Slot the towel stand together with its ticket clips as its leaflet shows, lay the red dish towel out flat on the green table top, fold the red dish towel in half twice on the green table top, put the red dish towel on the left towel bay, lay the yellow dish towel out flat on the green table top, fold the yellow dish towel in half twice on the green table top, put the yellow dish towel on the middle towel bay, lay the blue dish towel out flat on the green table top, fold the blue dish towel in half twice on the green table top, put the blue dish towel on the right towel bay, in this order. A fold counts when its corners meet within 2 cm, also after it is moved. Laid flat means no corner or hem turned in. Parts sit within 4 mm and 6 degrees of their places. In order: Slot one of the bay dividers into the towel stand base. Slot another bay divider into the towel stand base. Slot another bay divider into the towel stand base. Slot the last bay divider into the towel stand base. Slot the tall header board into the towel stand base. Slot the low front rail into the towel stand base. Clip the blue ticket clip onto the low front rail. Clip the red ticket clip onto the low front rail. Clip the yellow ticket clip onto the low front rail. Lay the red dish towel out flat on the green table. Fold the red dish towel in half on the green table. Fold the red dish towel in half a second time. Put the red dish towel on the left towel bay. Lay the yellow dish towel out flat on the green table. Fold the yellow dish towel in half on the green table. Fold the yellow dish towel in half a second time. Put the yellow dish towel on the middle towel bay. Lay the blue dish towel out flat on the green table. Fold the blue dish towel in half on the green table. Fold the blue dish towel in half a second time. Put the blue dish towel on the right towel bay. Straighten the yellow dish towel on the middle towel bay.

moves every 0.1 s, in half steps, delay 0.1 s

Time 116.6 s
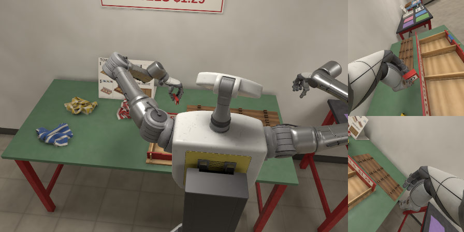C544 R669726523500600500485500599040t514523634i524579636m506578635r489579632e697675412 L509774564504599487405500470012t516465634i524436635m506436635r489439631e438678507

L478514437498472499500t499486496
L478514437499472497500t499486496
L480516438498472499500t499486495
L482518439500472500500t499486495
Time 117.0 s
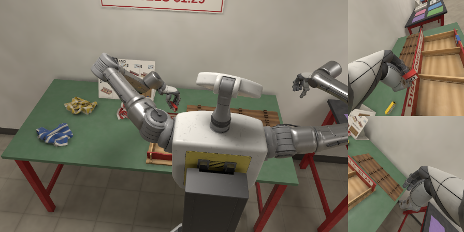C544 R669726523500600500485500599040t514523634i524579636m506578635r489579632e697675412 L505777551507599488413500450013t516465634i524436635m506436635r489439631e428675500

L485522438500472500500t499486495
L486528439500472500500t499486496
L488534440500472500500t499486496
L490538441500472500500t499486496
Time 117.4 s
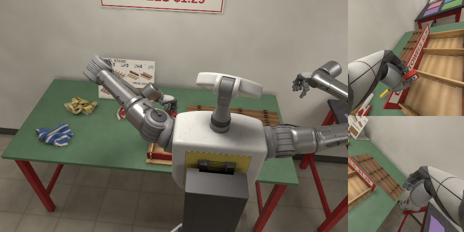C544 R669726523500600500485500599040t514523634i524579636m506578635r489579632e697675412 L503782538510599490426500433012t516465634i524436635m506436635r489439631e421676495

L490538441500472500500t499486496
L490538441500472500500t499486496
L492538442500470500500t499486496
L493538440500470500500t499486496
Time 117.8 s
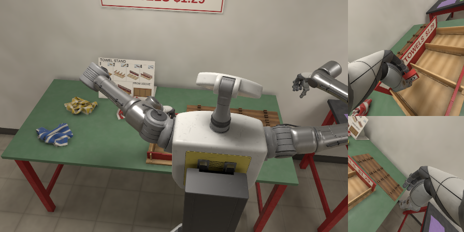C544 R669726523500600500485500599040t514523634i524579636m506578635r489579632e697675412 L501791526512599492442500419013t516465634i524436635m506436635r489439631e417683491

Re501506505 L493538440500472500500t499486496e486560488
L493538440500472500500t499486496e491564488
L490538441500472500500t499486496e496560491
L491538444500474500500t499486496e501558494
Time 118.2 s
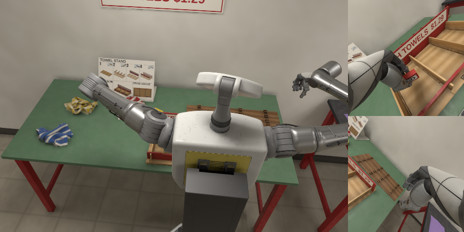C544 R669726523500600500485500599040t514523634i524579636m506578635r489579632e697675413 L500799514513599495461500408013t516465634i524436635m506436635r489439631e414695489

L492538445500474500500t498486496e506562494
L495536453500476500500t498486496
L496534463500482500500t498486496
L496534475500488500500t498486496
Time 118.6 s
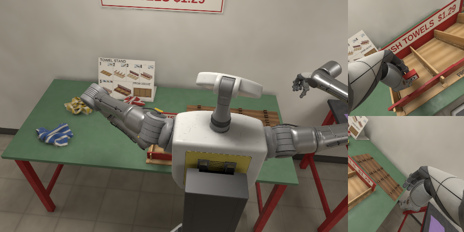C544 R669726523500600500485500599040t514523634i524579636m506578635r489579632e697675413 L499807503514599497480500402013t516465634i524436635m506436635r489439631e414708487

L497532482500492500500t498486496
L497528489500494500500t498486496
L498524492500496500500t498486496e511520504
L497518494t498486496
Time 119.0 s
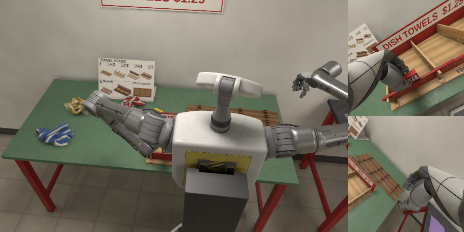C544 R669726523500600500485500599040t514523634i524579636m506578635r489579632e697675413 L498814499514599498487500401013t516465634i524436635m506436635r489439631e415716485

L499512495500498500500t498486495
Lt498486495
Lt498486496r500502499
Lt498486496
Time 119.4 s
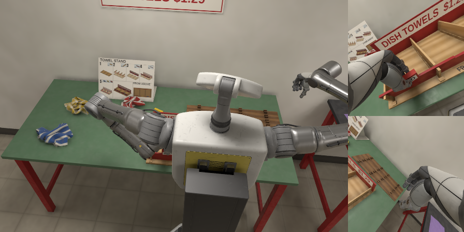C544 R669726523500600500485500599040t514523634i524579636m506578635r489579632e697675413 L498817498514599498489500401013t516465634i524436635m506436635r489439631e416719485

Lt498486496
Lt498486496
Lt498486496r500501500
Lt498486496
L500500500t497486496
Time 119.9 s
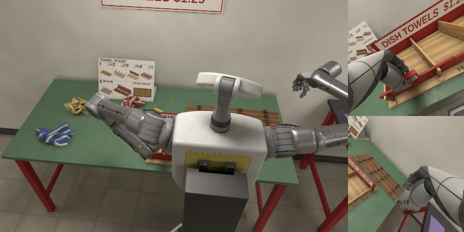C544 R669726523500600500485500599040t514523634i524579636m506578635r489579632e697675413 L498817498514599498489500401013t516465634i524436635m506436635r489438631e416719485

Lt497487496r500503499
Lt497487496
Lt497487496i499510496
Lt497486496
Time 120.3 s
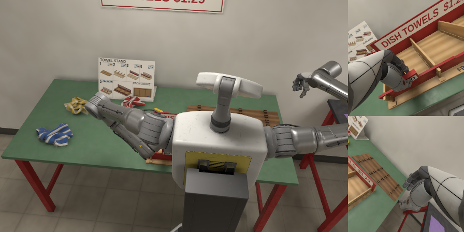C544 R669726523500600500485500599040t514523634i524579636m506578635r489579632e697675413 L498817498514599498489500401013t516465634i524436635m506436635r489438631e417719486

L498498499502502501500t497486496
L498500499504510500500t497486496i499509497
L498504499505516499500t497486495
L497506498t497486495
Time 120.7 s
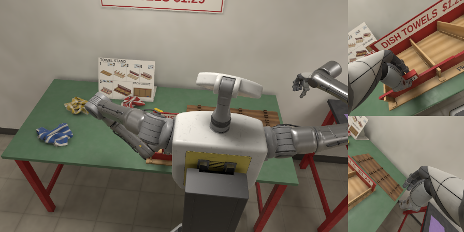C544 R669726523500600500485500599040t514523634i524579636m506578635r489579632e697675413 L498817498514599499485501401013t516465634i525436635m506437635r488438631e416719485

L498506499t497486496
L499508497t497486496
L499510497t497486496
L499510497t497486496
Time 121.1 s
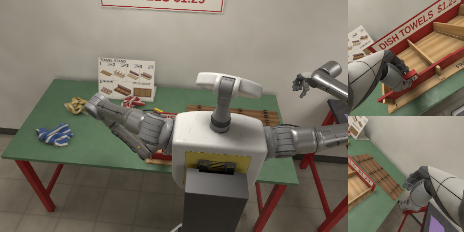C544 R669726523500600500485500599040t514523634i524579636m506578635r489579632e697675413 L498819498514599500481503402013t516465634i525436635m506437635r488438631e416719485

L499510497t497486496
L498510499t497486496e506504506
L498510499t497486496e508504507
L498510499t497486496
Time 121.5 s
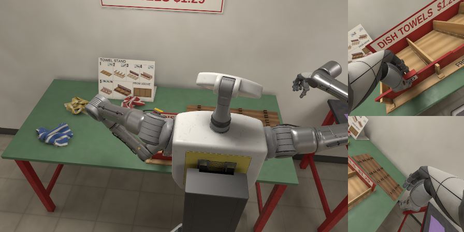C544 R669726523500600500485500599040t514523634i524579636m506578635r489579632e697676413 L498822498515599500481503402013t516465634i525436635m506437635r488438631e417721485

L499510497t497486496
L498510499t497486496
L498510499t497486496
L498510499t497486496
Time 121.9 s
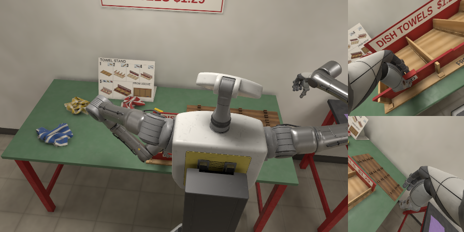C544 R669726523500600500485500599040t514523634i524579636m506578635r489579632e697675413 L498824498514599500481503402013t516465634i525436635m506437635r488438631e417722485

L499510497t497486496
L499510497t497486496
L498510499t497486496
L498510499t497486496
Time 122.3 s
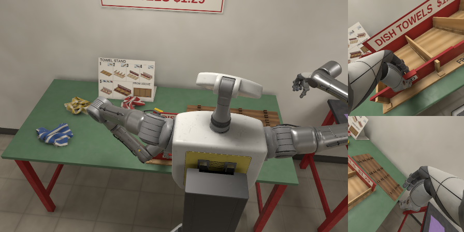C544 R669726523500600500485500599040t514523634i524579636m506578635r489579632e697675413 L498826498515599500481503402013t516465634i525436635m506437635r488439631e418724485

L498498499t496486496
L498498499t496486496
Lt496486495
Lt496486495
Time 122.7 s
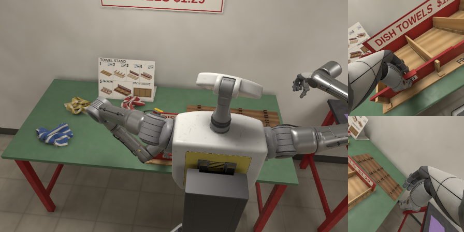C544 R669726523500600500485500599040t514523634i524579636m506578635r489579632e697676413 L498826499514599500481503402013t516466634i525437635m506437635r488439631e418724485

Lt496486495
Lt496486496
Lt497487496i499507497
Lt498494499i499503499m500501500r500501500
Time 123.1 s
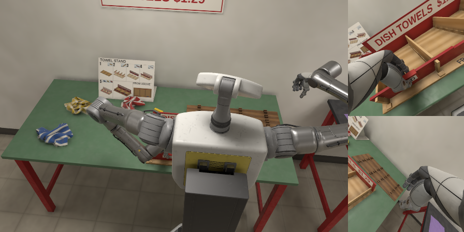C544 R669726523500600500485500599040t514523634i524579636m506578635r489579632e697676413 L498826499514599500481503402013t516466634i525437635m506437635r488439631e418724485

L498498499t500500499i500499500m500499500r500499500
Lt500501500
Li500499500m500499500r500499500
L499488497t500501500i500499500m500499500r500499500
L499472497t500501500i500498500m500497500r500498500
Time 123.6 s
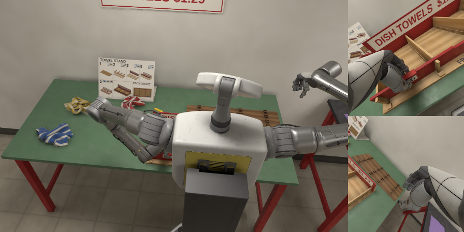C544 R669726523500600500485500599040t514523634i524579636m506578635r489579632e697676413 L498826499514599500481503402016t516467634i525435635m506436635r488438631e418724485

L498458499t499505500i500494500m500493500r500493500e493470505
L499450497t499508500i500491500m500489500r500487500e492464507
L498462499i500491500r500488500
L499484497t499503500m500494500
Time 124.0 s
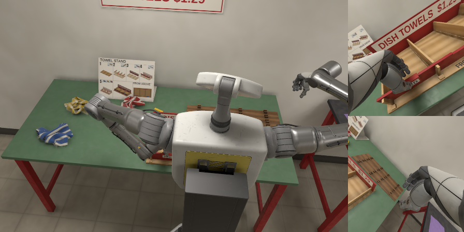C544 R669726523500600500485500599040t514523634i524579636m506578635r489579632e697675413 L498818499514599500481503402026t515472634i525430635m506429635r488431631e416719485

hold
hold
L496492507
L494482519500502500500
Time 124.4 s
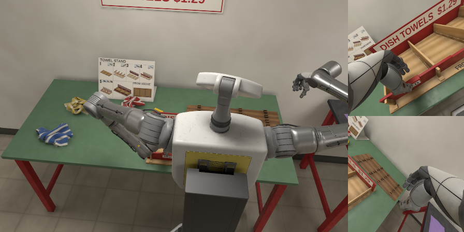C544 R669726523500600500485500599040t514523634i524579636m506578635r489579632e697675413 L498817498514599500481503402035t514475634i525424635m506423635r488423631e415717485

L489468535500504500500
L486458549500504500500e488438509
L482448559500506500500
L481442565497506501500
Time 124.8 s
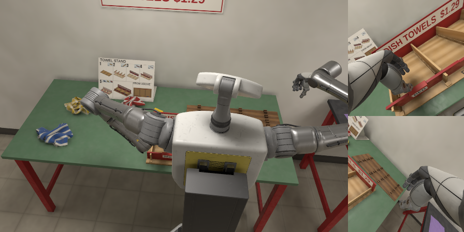C544 R669726523500600500485500599040t514523634i524579636m506578635r489579632e697675413 L496811506514599499479503402035t514475634i525424635m506423635r488423631e413709486

L482440568497506501500
Re501508505 L482440568500506500500e496430500
L480440567500506500500e498432499
L479440569500506500500e501438498
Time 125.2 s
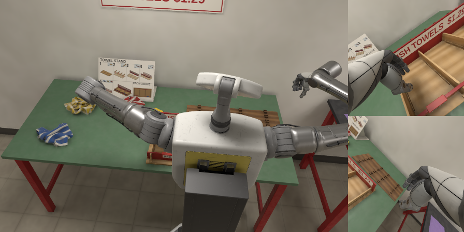C544 R669726523500600500485500599040t514523634i524579636m506578635r489579632e697676413 L492798520514599497474501403035t514475634i525424635m506423635r488423631e411694485

L481442570500506500500e503442499
L483446571500508500500e510442506
L485452574500508500500e516452512
L488458578499508502500
